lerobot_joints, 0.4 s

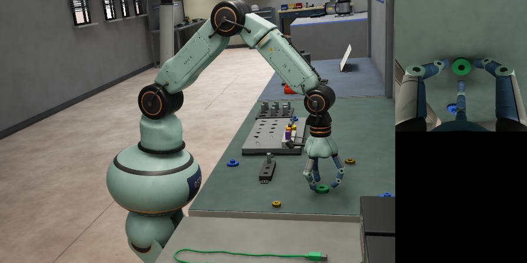R joints 13 36 97 3 40 -65, 493 -121 9, -1 0 -100, 64 77 0, 54, tips 0 -35 147, 30 18 147, -30 18 146. Torso joints 282. Base. Camera 515 -1375 572, -28 92 -29, 96 26 -11
{"j1.pos": 13.3, "j2.pos": 36.0, "j3.pos": 97.2, "j4.pos": 2.7, "j5.pos": 40.2, "j6.pos": -65.5, "grip.pos": 38, "thumb_x.pos": 0.0, "thumb_y.pos": -34.8, "thumb_z.pos": 146.5, "index_x.pos": 30.1, "index_y.pos": 17.8, "index_z.pos": 146.7, "middle_x.pos": -29.9, "middle_y.pos": 17.5, "middle_z.pos": 146.1, "t1.pos": 281.5, "forward.pos": 0.0, "left.pos": 0.0, "turn_left.pos": 0.0}

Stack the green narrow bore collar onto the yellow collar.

{"j1.pos": 13.2, "j2.pos": 37.5, "j3.pos": 97.0, "j4.pos": 2.7, "j5.pos": 38.8, "j6.pos": -65.4, "grip.pos": 32, "thumb_x.pos": 0.0, "thumb_y.pos": -29.8, "thumb_z.pos": 146.5, "index_x.pos": 26.1, "index_y.pos": 14.8, "index_z.pos": 146.7, "middle_x.pos": -26.9, "middle_y.pos": 15.5, "middle_z.pos": 146.1, "t1.pos": 281.5, "forward.pos": 0.0, "left.pos": -0.1, "turn_left.pos": 0.0}
